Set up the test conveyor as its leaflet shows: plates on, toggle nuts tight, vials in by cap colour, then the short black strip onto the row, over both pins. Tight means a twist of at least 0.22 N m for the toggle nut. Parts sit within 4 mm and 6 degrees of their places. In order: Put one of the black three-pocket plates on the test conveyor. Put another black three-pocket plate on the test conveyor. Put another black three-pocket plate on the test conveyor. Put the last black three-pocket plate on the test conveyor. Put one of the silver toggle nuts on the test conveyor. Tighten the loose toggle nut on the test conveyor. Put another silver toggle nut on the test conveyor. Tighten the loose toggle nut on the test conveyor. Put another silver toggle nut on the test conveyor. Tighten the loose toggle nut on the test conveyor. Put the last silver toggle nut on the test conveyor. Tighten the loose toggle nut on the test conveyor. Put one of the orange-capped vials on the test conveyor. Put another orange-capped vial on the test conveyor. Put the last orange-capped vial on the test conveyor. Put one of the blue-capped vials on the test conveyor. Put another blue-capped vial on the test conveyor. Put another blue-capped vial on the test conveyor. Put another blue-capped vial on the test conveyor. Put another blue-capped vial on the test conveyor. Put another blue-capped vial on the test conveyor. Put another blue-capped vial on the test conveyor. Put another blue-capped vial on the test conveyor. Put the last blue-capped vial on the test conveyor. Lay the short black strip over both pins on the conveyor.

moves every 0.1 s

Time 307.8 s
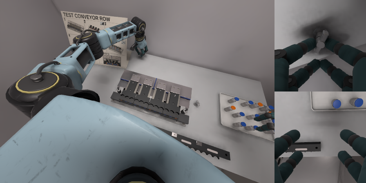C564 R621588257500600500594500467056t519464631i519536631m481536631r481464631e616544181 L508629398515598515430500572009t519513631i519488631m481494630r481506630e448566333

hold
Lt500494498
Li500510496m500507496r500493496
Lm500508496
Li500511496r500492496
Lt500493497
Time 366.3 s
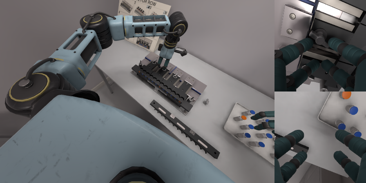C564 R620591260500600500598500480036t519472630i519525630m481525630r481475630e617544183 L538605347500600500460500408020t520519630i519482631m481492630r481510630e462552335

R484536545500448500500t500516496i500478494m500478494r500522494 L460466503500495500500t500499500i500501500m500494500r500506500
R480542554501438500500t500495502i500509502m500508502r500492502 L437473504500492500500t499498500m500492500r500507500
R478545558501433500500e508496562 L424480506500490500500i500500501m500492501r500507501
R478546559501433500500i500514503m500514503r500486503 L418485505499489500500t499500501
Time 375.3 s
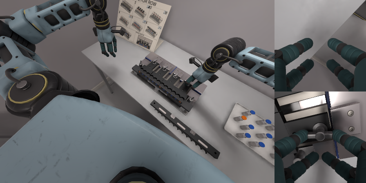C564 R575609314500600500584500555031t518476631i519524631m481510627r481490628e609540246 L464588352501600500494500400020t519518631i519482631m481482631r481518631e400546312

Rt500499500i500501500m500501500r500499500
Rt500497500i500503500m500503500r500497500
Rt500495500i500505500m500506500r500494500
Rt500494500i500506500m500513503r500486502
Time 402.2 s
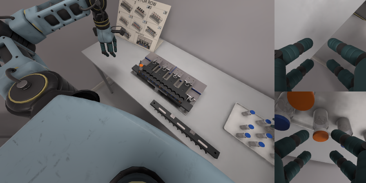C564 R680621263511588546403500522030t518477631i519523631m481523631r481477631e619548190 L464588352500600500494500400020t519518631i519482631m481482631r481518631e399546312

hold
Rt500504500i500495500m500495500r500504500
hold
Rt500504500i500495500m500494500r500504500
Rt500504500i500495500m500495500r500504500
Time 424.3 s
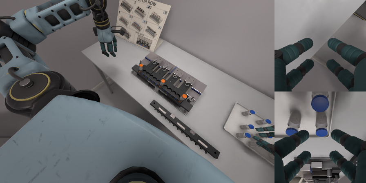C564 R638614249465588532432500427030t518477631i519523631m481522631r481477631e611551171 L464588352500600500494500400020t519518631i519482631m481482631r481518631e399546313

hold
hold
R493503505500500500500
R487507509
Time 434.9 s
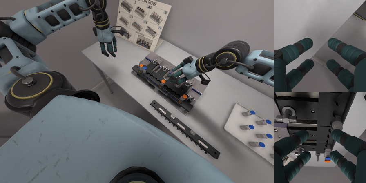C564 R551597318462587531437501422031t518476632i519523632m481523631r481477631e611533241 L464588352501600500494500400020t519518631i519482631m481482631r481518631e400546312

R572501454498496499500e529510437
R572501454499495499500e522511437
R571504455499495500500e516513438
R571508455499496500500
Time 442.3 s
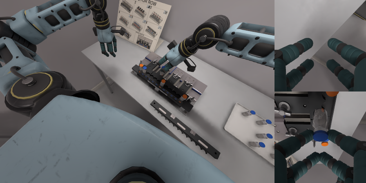C564 R527588331465589529434499425015t519485630i519516631m481505627r481493627e595526257 L464588352500600500494500400020t519518631i519482631m481482631r481518631e400546312

R449512528502504500500
R467524517
R485531507
R495531502
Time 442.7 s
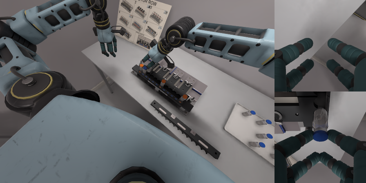C564 R514594339467589531432500427015t519485630i519516631m481505627r481493627e583530266 L464588352501600500494500400020t519518631i519482631m481482631r481518631e400547312

R499522500
hold
hold
hold
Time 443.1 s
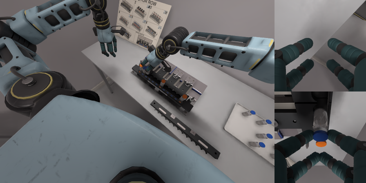C564 R513600339466589532432500427015t519485630i519516631m481505627r481493627e582532267 L464588352501600500494500400020t519518631i519482631m481482631r481518631e400547312

R500500498
hold
R501500497501500501500
R501501496
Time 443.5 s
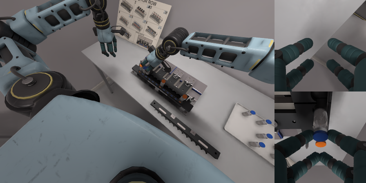C564 R513600339466588532432500427015t519485630i519516631m481505627r481493627e582532267 L464588352501600500494500400020t519518631i519482631m481482631r481518631e400546312

R501502497
R501502498
R501503498
R500505498
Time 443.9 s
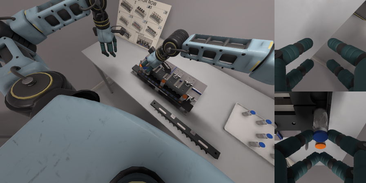C564 R513601339466588532432500427015t519485630i519516631m481505627r481493627e583532267 L464588352501600500494500400020t519518631i519482631m481482631r481518631e400547312

R500506498
R500506499
R501505499
R501505499
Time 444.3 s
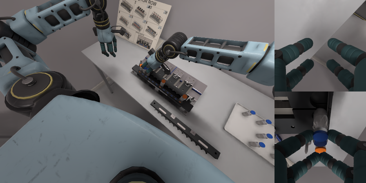C564 R513604339466588532432500427015t519485630i519516631m481505627r481493627e583533267 L464588352501600500494500400020t519518631i519482631m481482631r481518631e400547312

R500505498
R500505498
R500504498
hold
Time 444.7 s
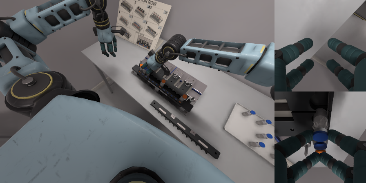C564 R513605339466588532432500427015t519485630i519516631m481505627r481493627e583534267 L464588352501600500494500400020t519518631i519482631m481482631r481518631e400547312

hold
Rt500507498i500489496m500495498r500505498
Rt500501500i500501500m500499500r500499500
Rt500498500i500502500m500502500r500498500
Rt500496500i500504500m500504500r500496500
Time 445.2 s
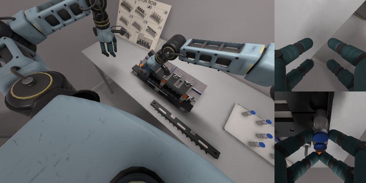C564 R513605339466588532432500427020t518483631i519519631m481506628r481491627e582534267 L464588352501600500494500400020t519518631i519482631m481482631r481518631e400547312

Rt500493500i500506500m500512501r500492501
Rt500493500m500513502r500489502
Rt500497500i500503500m500512503r500490503
Rt500499500m500508502r500493502
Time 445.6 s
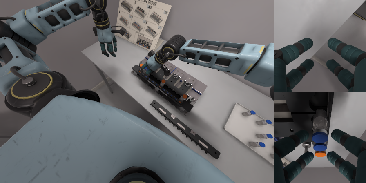C564 R513605339466588532432500427031t518476631i519524631m481519630r481481630e583534267 L464588352501600500494500400020t519518631i519482631m481482631r481518631e400546312

R502492498t500501500
R504478497i500499500r500497501
R518472491500501501500
R540478481500502500500
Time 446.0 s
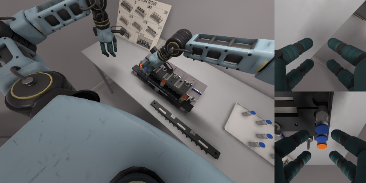C564 R517599337466588533431500427030t518477631i519523631m481522630r481477631e585532265 L464588352501600500494500400020t519518631i519482631m481482631r481518631e400547312

R560489472500503500500
R571495467500503500500e551493456
R574499466499503500500e549497451
R574500465499504500500e545502448
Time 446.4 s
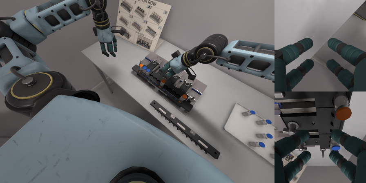C564 R540597327467588535428500430029t518477631i519523631m481522630r481477631e601528251 L464588352501600500494500400020t519518631i519482631m481482631r481518631e400546312

R574502465499504500500e540506446
R574503465499504500500
R575504465499503500500
R575505465499503500500
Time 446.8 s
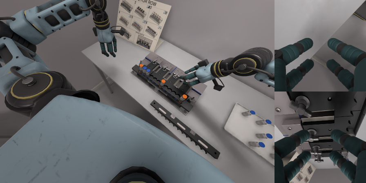C564 R566598316468588536425500434029t518477631i519523631m481522630r481477631e615531231 L464588352501600500494500400020t519518631i519482631m481482631r481518631e400547312

R575506465499504499500
R574507465499504499500
R574509466499504499500e508513451
R574511466499504500500
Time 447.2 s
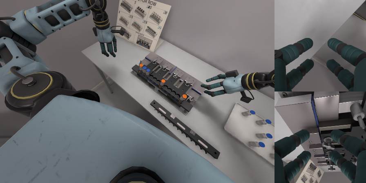C564 R592600305470588537422500437029t518477631i519523631m481522630r481477631e621537212 L464588352501600500494500400020t519518631i519482631m481482631r481518631e399546312

R574513466499504500500
R574514466499504499500
R574515466499504499500
R574515466499504499500
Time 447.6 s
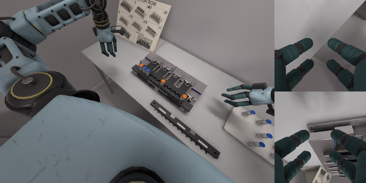C564 R617605294471588538419500441029t518477631i519523631m481522630r481477631e621542199 L464588352501600500494500400020t519518631i519482631m481482631r481518631e399547313

R573515466499504499500
R573515466500504499500e499505493
R573514466500504499500e500503500
R571513466500504499500
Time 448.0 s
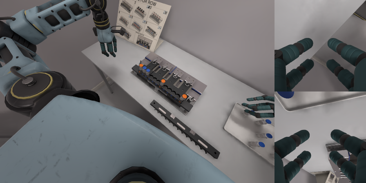C564 R643610283473588539417499444029t518477631i519523631m481522630r481477631e620544196 L464588352501600500494500400020t519518631i519482631m481482631r481518631e399546313

R562513470
R547513477499503499500
R530510486
hold
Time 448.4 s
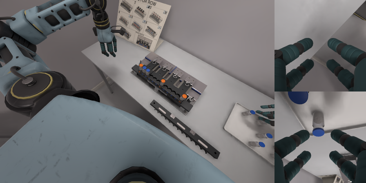C564 R658614276474588540415499447029t518477631i519523631m481522630r481477631e621546200 L464588352500600500494500400020t519518631i519482631m481482631r481518631e399547313

R505501497
hold
hold
R500500499
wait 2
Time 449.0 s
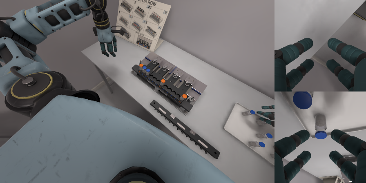C564 R659615276475588539415499447029t518477631i519523631m481522630r481477631e621546200 L464588352500600500494500400020t519518631i519482631m481482631r481518631e399547313

R495503507
R490506513
R488509517
R489511515
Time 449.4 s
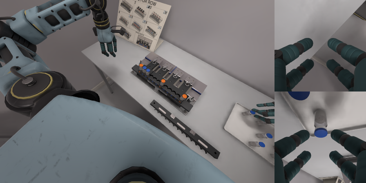C564 R656617280475588539415499447029t518477631i519523631m481522630r481477631e621547202 L464588352500600500494500400020t519518631i519482631m481482631r481518631e399547313

R492512511
R495512505
R498508501
hold
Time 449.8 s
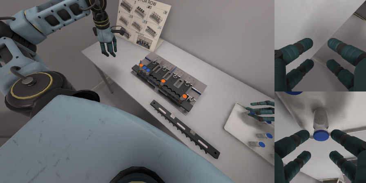C564 R655621282475588539415499447029t518477631i519523631m481522630r481477631e621548205 L464588352500600500494500400020t519518631i519482631m481482631r481518631e399547312

hold
hold
Rt500504500i500495500m500496500r500505500
hold
Rt500504500i500495500r500505500
